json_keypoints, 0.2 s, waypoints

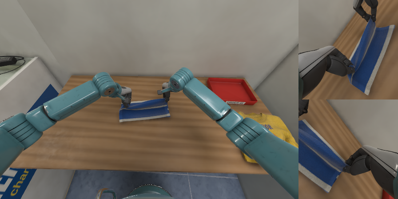R 565 -94 72, -13 -3 -99, 97 18 -14, 0, tips 15 40 125, 22 50 126, 3 47 124. L 527 119 74, -13 4 -99, -93 34 13, 0, tips 17 -37 125, 22 -53 126, 6 -49 125. Base. Head 0 50. Camera 137 0 580, 64 0 -77, 0 -100 0
{"right": {"points": [581.0, -91.0, 190.6, 555.4, -95.9, 73.1, 574.8, -92.3, 70.4], "thumb": [14.8, 40.4, 124.7], "index": [22.3, 50.4, 125.7], "middle": [3.1, 47.2, 124.2]}, "left": {"points": [542.5, 114.3, 193.1, 518.0, 122.0, 75.5, 536.7, 115.3, 72.9], "thumb": [17.2, -37.5, 125.3], "index": [21.6, -53.0, 126.4], "middle": [5.8, -48.7, 124.9]}, "base": [0.0, 0.0, 0.000], "head": [0.000, 0.873]}

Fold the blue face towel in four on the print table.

{"right": {"points": [604.6, -90.4, 172.0, 571.2, -96.3, 56.5, 590.5, -92.8, 52.5], "thumb": [19.9, 77.6, 104.5], "index": [17.5, 23.9, 111.6], "middle": [5.2, 36.5, 117.7]}, "left": {"points": [567.0, 114.2, 172.1, 534.8, 125.2, 56.5, 553.3, 118.5, 52.5], "thumb": [19.7, -76.5, 104.8], "index": [18.7, -25.1, 112.7], "middle": [4.8, -38.8, 119.2]}, "base": [-0.2, -0.5, 0.000], "head": [0.000, 0.868]}
